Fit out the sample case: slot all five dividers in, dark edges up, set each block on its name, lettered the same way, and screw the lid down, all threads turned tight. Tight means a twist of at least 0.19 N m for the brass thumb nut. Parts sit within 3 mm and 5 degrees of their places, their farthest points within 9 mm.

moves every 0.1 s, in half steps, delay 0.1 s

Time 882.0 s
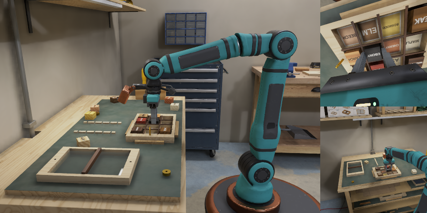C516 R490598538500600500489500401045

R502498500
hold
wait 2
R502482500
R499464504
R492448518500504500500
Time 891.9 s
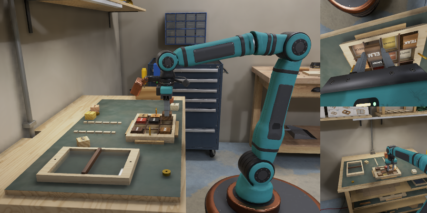C516 R504589536501600500489500401041

R502536500
R502534500
R502524500
R502516500
hold
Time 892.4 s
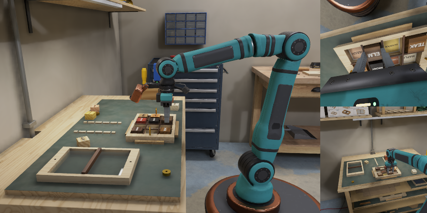C516 R504597536501600500489500401041

R502500500500500502504
hold
hold
hold
R500482502
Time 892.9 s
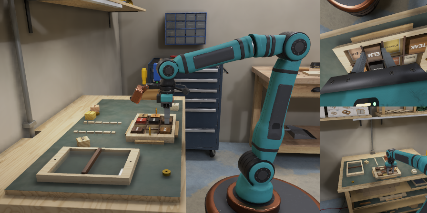C516 R504597536500600500489500401045

R501464506
R503450522500492500500
R507450543500484500500
R508464578500472500500
R510482606500462500500
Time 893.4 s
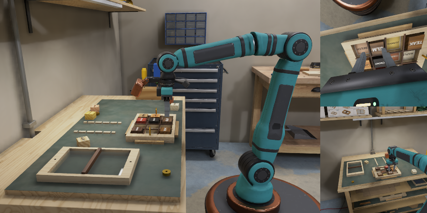C516 R505589543500600500498500400045

R510494629500454500500
R512498634500452500512
R513498638502450500500
R513500638502450500500
R513500638502450500500
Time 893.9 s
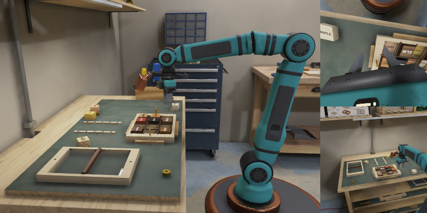C516 R507588571500600499533499406057

R513500638502450500500
R513498638502450500500
R513498638502450500500
R513500638502450500500
R513500640502450500500
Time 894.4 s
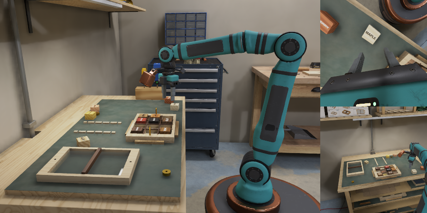C516 R509588598500600499563499422057

R513504638502450500500
R512508636502452500500
R512514624502456500500
R510518606502462500500
R507516572502474500500
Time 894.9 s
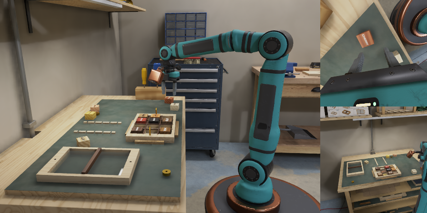C516 R512590629500600499588500452057

R504510538502486500500
R503502514
hold
hold
hold
hold
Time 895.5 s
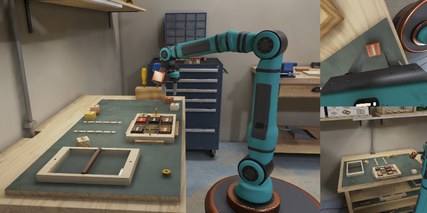C516 R512592635500600500591500458057

R502498498
R501498496
hold
R501498496
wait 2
R502508498500498500500
R502518498
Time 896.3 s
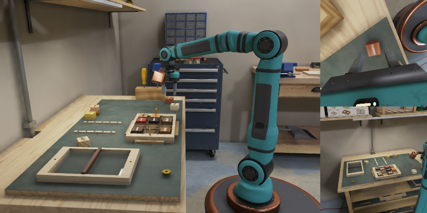C516 R512592634500600500591500458057

R502528498
R504530497
R504524497
R502514500
R502506500
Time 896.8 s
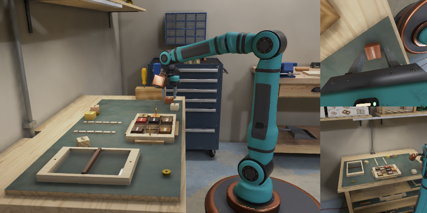C516 R512598634500600500591500458057

hold
hold
R502498498500500500482
hold
hold
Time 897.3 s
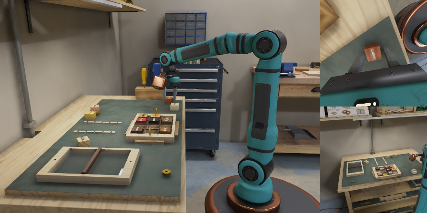C516 R512599634500600500591500458045

hold
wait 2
R502480498500500500497
R501462496
R500432490500506500500
R497412478500514500500
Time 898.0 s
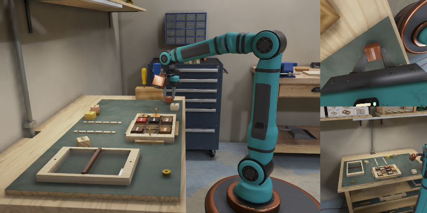C516 R512595634500600500591500458041

R491406449500536500500
R485416417502558500500
R479446388502578500500
R476474374500590500500
R475492368500594502500
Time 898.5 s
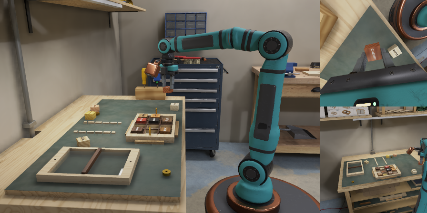C516 R509580622501600500574500433041

R472498367500596502500
R474498366500596502500
R474500366498596502500
R474500366498596502500
R474498366498596502500
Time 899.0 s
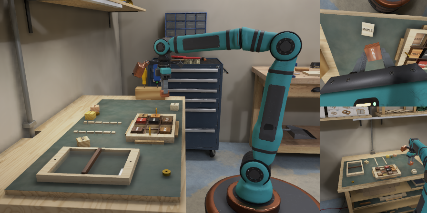C516 R503579590500600501503501400041

R472500367500596500500
R472500367500596500500
R472500367498596500500
R475500368498596500500
R475506368498596500500
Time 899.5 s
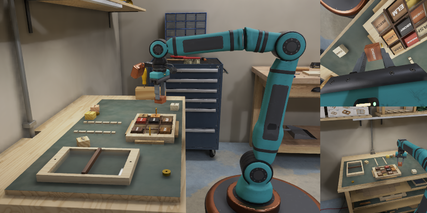C516 R496579562500600501435501424041

R475514368500596500500
R472524367500596500500
R473532371498592500500
R476536386498582500500
R483534408498566500500
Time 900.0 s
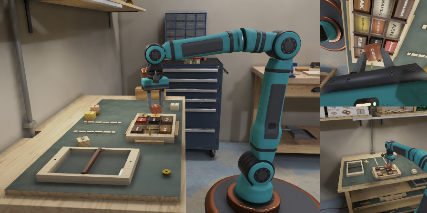C516 R490583533500600501401500485041

R490524441498542500500
R496514470498522500500
hold
R500502498
hold
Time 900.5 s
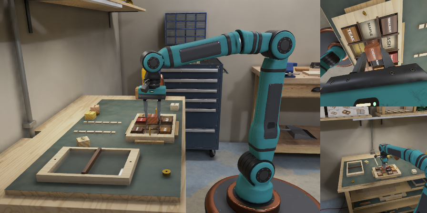C516 R488587523500600500401500511041

hold
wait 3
R503498504
hold
hold
hold
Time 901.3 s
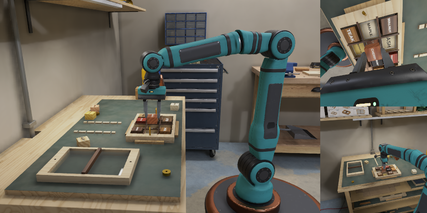C516 R488588523500600500401500511041

R502504502
R502514502
R502526502
R502534500
R502536500
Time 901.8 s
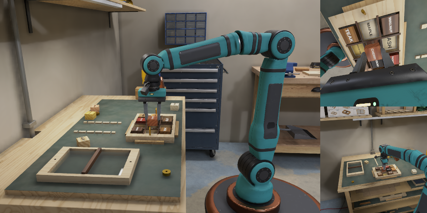C516 R488591523500600500401500511041

R502532500
R502524502
R502514502
hold
R502502500500500500504
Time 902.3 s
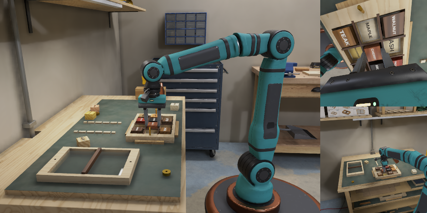C516 R488597523500600500401500511041

hold
hold
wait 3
R502480502
R499464504
R487450515
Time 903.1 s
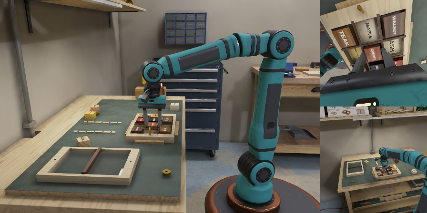C516 R488596523500600500401500511045

R471448528500498500500
R448462554500496500500
R427480572500494500500
R412494588500494500500
R407500593500494500513
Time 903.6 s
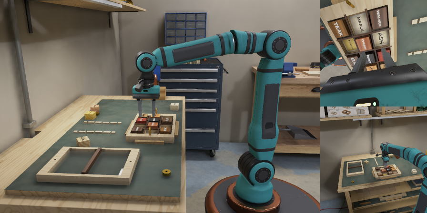C516 R480588531500600500400500509045

R405498595500494502500
R405498595502494502500
R405498595502494502500
R405498595502492502500
R405498595500492502500
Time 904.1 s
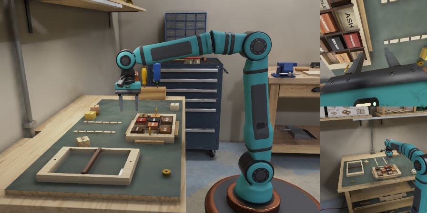C516 R459588552501600500400501504058

R405498595500494502500
R404498596500494502500
R405498593500494500500
R405498593500494500500
R405500593502494502500
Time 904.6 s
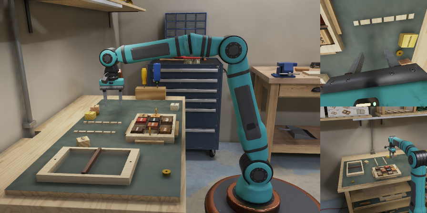C516 R438588573500600499400500498058

R405504595502494502500
R409508593502492502500
R417514583
R431518570500494500500
R453514547
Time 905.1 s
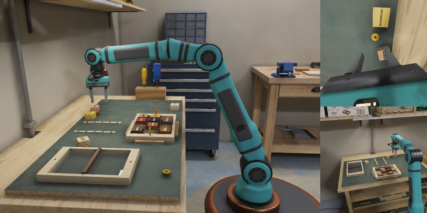C516 R418590593501600500400501493058

R475508526
R493500508500500502500
R500498500
R502498498
hold
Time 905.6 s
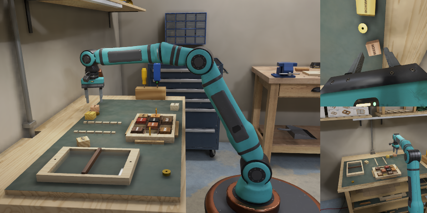C516 R411592600500600500400500492058

hold
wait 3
R501496496
hold
hold
hold
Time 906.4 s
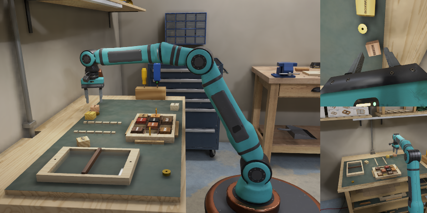C516 R411592599500600500400500492058

hold
R502508500
R502520500
R502528500
R502528498
R502522498
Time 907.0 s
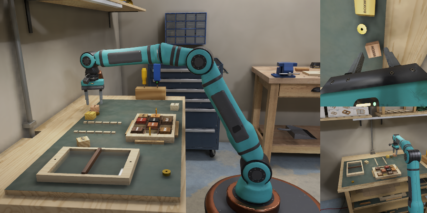C516 R411596599500600500400500492058

R502514498
R502506500
hold
hold
R502496498500500500481
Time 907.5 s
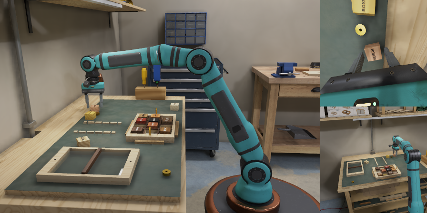C516 R411599599500600500400500492058

hold
R502498498
hold
hold
R502498500500500500497
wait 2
R502482498
R504464497
R509434494500494500500
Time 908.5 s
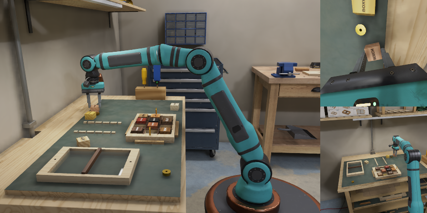C516 R411598599500600500400500492041

R520412490500484500500
R544404476500462500500
R574414462500438502500
R598442449500416502500
R612470442500402500500
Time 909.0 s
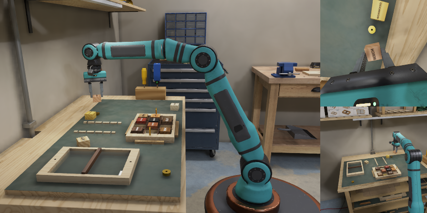C516 R419581595500600500406500467041

R618490439500396500500
R618496439500394500500
R620496438500394500500
R620496438500396500500
R620498438500396500500
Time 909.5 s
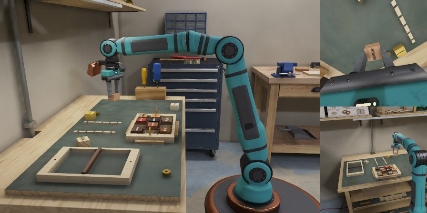C516 R442579583500600500451500413041

R620496440498396500500
R618496439498394498500
R618496441500394498500
R618498439500394500500
R620498438500396500500
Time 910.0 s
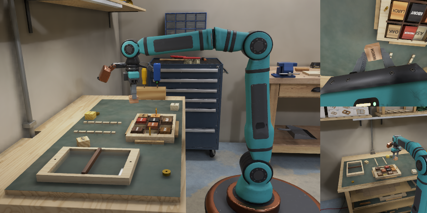C516 R470579568500600501536501407041

R620496438498396500500
R618498441498396498500
R612504442498398498500
R605512447500406498500
R583522458500428498500
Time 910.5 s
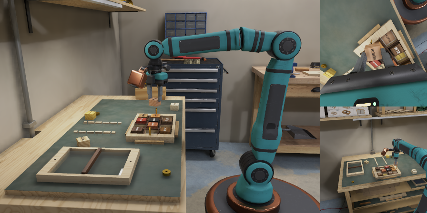C516 R494579556500600500589501454041

R557530472500450498500
R528532486
R511532494498490498500
R504522497
hold
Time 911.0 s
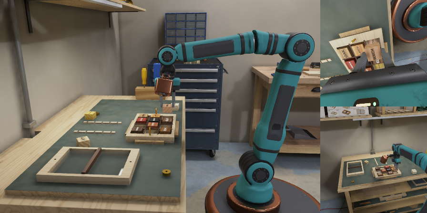C516 R505585550500600500599500489041

R502502500
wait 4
R502498502
hold
hold
hold
R502506500
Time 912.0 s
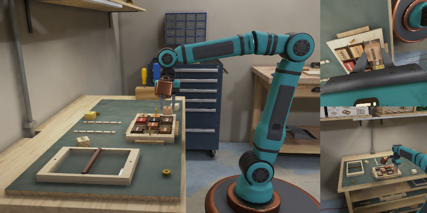C516 R505587550500600500599499489041

R502516502
R502528502
R502536502
R502538500
R502534500
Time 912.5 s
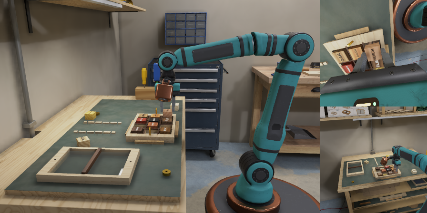C516 R505593550501600500599499489041

R502524500
R502514500
R502506500
R502502500500500502504
hold
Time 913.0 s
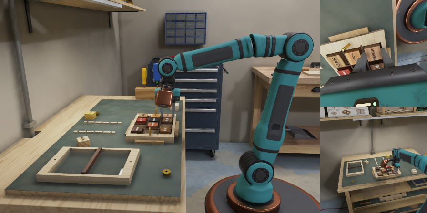C516 R505597550500600500599500489041

hold
hold
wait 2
R502480502
R503464505
R507454523
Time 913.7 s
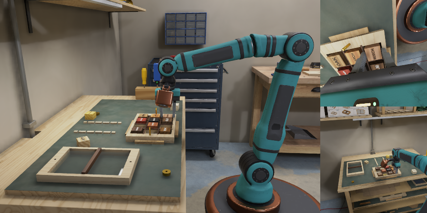C516 R505595551500600500599500489045

R512458547500502500500
R521472581500506500500
R528484606500508500500
R532494626502508500500
R534498634502508500513
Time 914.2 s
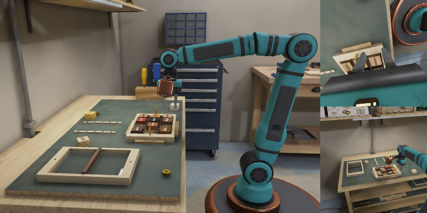C516 R510589568500600499599500485045

R533502636502508500500
R534504634502510500500
R532508624502508500500
R528510606502508500500
R519512574
